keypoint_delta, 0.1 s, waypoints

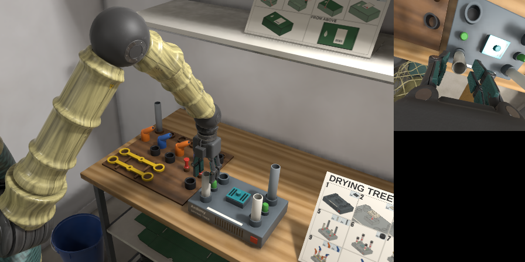R 31 807 998, 0 100 0, 83 0 -56, 52. Camera 988, 0 54 84, 100 0 0

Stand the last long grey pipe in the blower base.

R494475512502501500502500500
